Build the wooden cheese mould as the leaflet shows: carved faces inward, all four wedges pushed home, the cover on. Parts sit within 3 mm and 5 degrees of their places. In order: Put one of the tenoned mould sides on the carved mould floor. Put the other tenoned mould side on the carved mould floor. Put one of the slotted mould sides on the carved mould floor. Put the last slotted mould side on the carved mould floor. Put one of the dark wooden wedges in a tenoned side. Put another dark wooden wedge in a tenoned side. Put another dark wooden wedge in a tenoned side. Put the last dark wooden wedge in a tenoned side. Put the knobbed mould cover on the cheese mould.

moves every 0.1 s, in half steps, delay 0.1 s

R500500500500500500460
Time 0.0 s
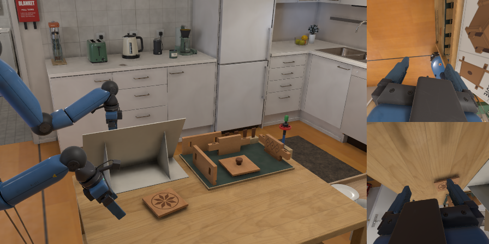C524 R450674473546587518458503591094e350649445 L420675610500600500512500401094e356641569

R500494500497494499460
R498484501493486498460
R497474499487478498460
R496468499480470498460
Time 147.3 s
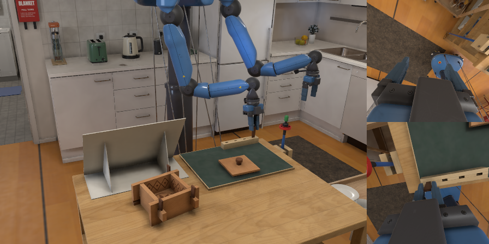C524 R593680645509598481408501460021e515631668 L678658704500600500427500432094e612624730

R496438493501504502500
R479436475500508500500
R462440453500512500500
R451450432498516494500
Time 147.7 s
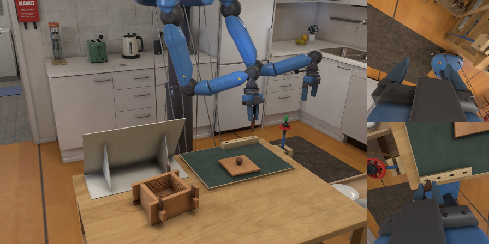C524 R589665641508598481407501465021e515631667 L678658704500600500427500432094e612624730

R447458412494520489500
R445466402494522487500
R445472400492522488500
R444478398491524490500
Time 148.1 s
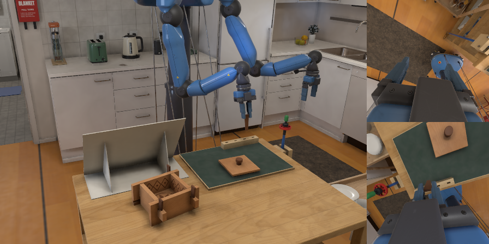C524 R576655622514596477403509479021e508632665 L678658704500600500427500432094e612624730

R444480398491526492500
R439482400494528494500
R433484402494528496500
R430486405495530497500
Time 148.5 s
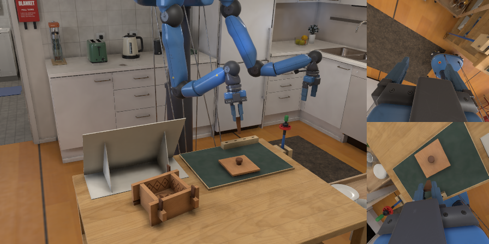C524 R562650600515594469401515498021e505632663 L678658704500600500427500432094e612624730

R424488407495530497500
R421490410496530499500
R418492413496530501500
R415496418499530503500
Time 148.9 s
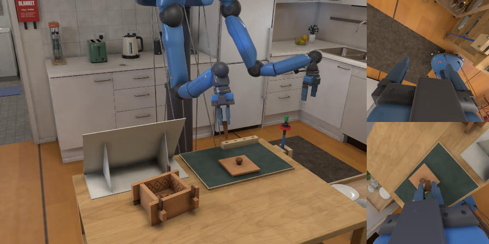C524 R545646580509593464403517519021e504632658 L678658704500600500427500432094e612624730

R413498419501530502500
R410500422505530503500
R407502425507530502500
R406506429509530503500
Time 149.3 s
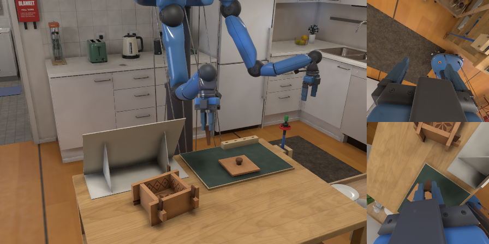C524 R524645562501594466410516541021e504630649 L678658704500600500427500432094e612624730

R405510434512530505500
R402514437514530504500
R401516439513528502500
R401520441511526501500
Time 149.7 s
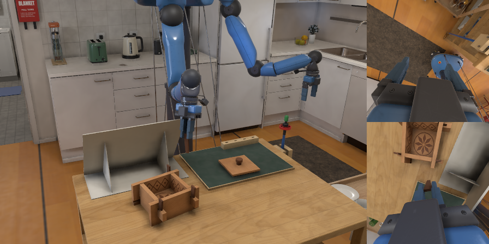C524 R502647548492597476421509561021e502626636 L678658704500600500427500432094e612624730

R400522444507526502500
R400524444503526501500
R400526444500522500500
R405526446498518501500
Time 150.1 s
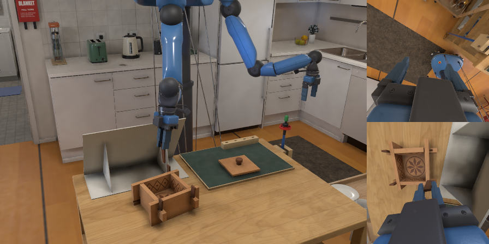C524 R480652535488598483435506575021e495621624 L678658704500600500427500432094e612624730

R415526452498516501500
R431526461498514501500
R447526471499510503500
R469526483499506503500
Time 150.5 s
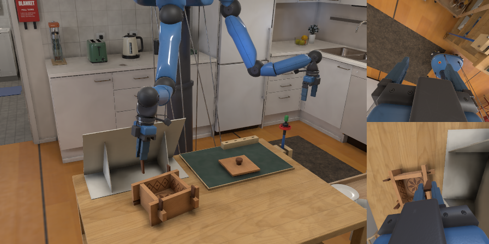C524 R462658525487598484444506582021e488614615 L678658704500600500427500432094e612624730

R489526493
R501516497
hold
hold
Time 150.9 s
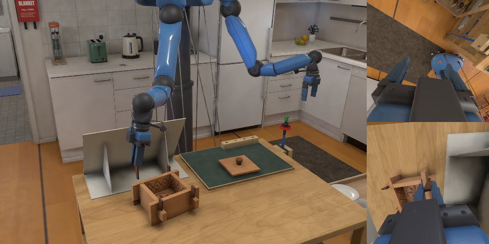C524 R458662523486598483445506583021e486613613 L678658704500600500427500432094e612624730

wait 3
R504500501
R503498501
hold
hold
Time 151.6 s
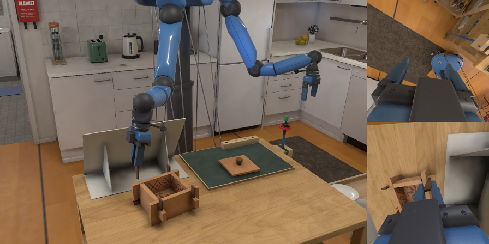C524 R458661523486598483445506583021e486613613 L678658704500600500427500432094e612624730

hold
R506512500
R508524499
R508530499
R506530500
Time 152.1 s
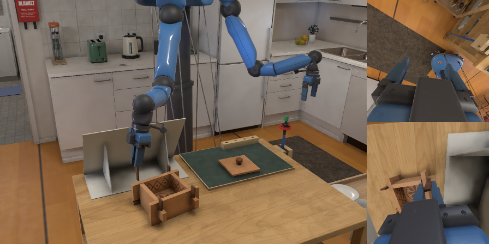C524 R459664523486598484445506583021e486613613 L678658704500600500427500432094e612624730

R506526500
R506520500
R504518501
R504520501
